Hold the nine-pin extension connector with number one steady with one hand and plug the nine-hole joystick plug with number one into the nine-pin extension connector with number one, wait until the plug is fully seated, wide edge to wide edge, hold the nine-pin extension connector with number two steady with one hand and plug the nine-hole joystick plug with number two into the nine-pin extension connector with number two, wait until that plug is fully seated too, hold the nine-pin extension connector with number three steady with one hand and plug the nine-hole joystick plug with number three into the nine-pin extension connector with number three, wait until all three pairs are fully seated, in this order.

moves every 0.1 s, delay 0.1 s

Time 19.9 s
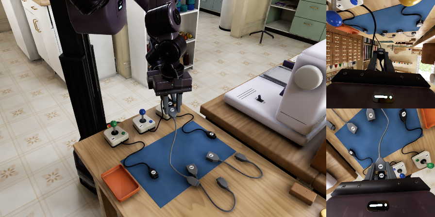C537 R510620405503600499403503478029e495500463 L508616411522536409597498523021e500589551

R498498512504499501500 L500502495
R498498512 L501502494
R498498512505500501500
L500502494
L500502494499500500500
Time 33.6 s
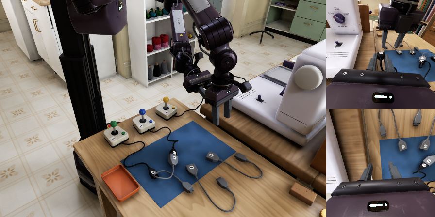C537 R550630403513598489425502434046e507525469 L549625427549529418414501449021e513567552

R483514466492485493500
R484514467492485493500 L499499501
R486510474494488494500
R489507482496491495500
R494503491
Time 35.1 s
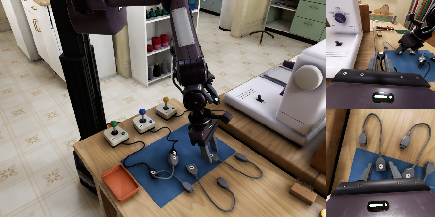C537 R542648382533593482450500413046e509540456 L549625427548529417414500449021e513567553

hold
R499499501
R499499501500500500460
R499499501500500500460
R499499501500500500460
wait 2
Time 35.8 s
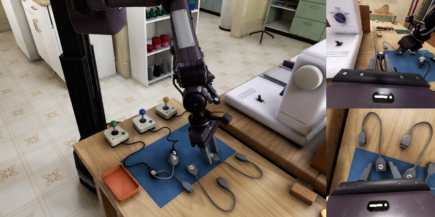C537 R542649382533593481450500413046e509541456 L549625427548529417414500449021e513567553

R499498501500500500466
hold
hold
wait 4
R500489503500501500500
R502479507501502501500
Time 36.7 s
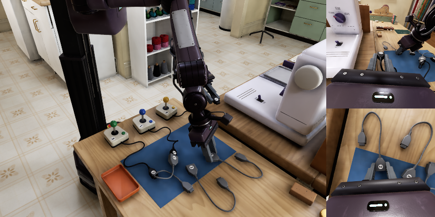C537 R542649382532593482450500413029e509541455 L549625427548529417414500449021e513567553

R506477516502507503500
R511479525504511504500
R514482531506514506500
R515484533506515506500
R515485533506515506500e497484509
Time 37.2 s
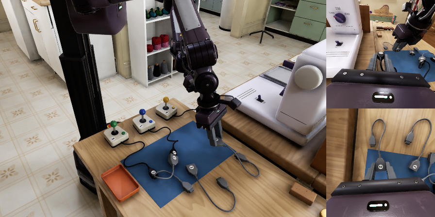C537 R547639392524596483437502423029e509532464 L549625428548529417414500449021e513567553

R514485533507515506500
R515484533507515506500
R513485533506514506500e499495503
R507486531504510504500e500498509
R500489528503507502500e499497512
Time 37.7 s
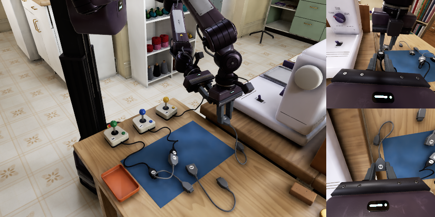C537 R555631410508599490417501444029e507524469 L549625427548529417414500449021e513567553

R495491521
R493494515
R495497508
hold
R499499500500500501500
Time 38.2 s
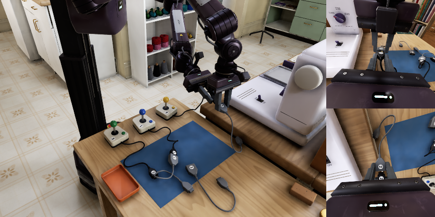C537 R554627419506600492414501449029e506521476 L549625427548529417414500449021e513567552

hold
hold
hold
L499498500
L500499499
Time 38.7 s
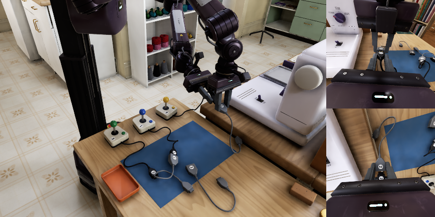C537 R554627419505600492414500449029e506521476 L549625427548529417414500449021e513567552

L500500498
hold
R499499502 L500499500
L501499499
R498499503 L501499498
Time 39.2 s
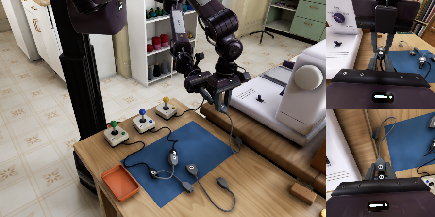C537 R554627419505600492414500449029e506521476 L550625426548529417414500449021e512567551

R498499504501500500500 L501500498e496507497
Le497507498
hold
L500499499
hold
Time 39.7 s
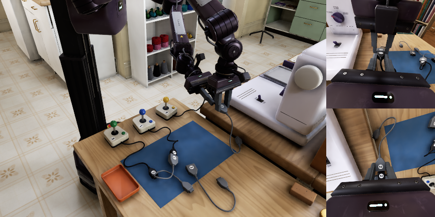C537 R554627419505600492414500450029e506522476 L550625425548529417414500449021e512569551

hold
hold
hold
hold
hold
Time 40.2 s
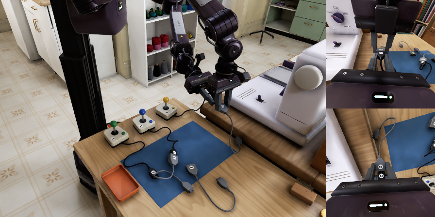C537 R554627419505600492414500450029e506522476 L550625425548529417414500449021e512569551

hold
hold
hold
hold
hold
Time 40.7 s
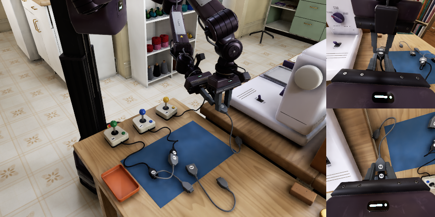C537 R554627419505600492414500450029e506522476 L550625425548529417414500449021e512569551

hold
hold
hold
R497499507502499501500 L501500498
R496499508 L502500496
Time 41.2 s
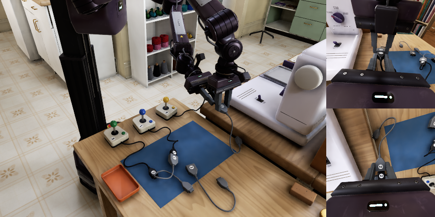C537 R554627419505600492414500450029e506522476 L550625425548529417414500449021e512569551

R495499510503499501500 L503500495
R495499512 L503500495501500500500
R495499511503499502500 L503500495
R495499513 L503500495
hold
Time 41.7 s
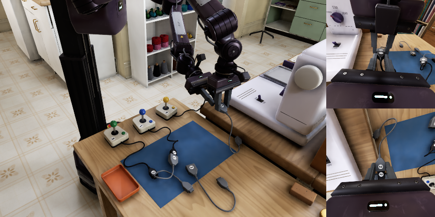C537 R554627419506600492414501449029e506521476 L551626425548529417414500450021e511569550

hold
hold
R495499509 L502500496
R496499507502500501500 L501499497
R498499503 L500499498
R499498501500500500500 L499498500500500500519
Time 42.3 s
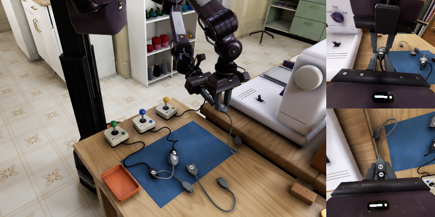C537 R554627419505600492414501449029e506521476 L551626425548529418414500450021e511569550

hold
hold
hold
R499499501
L499499502
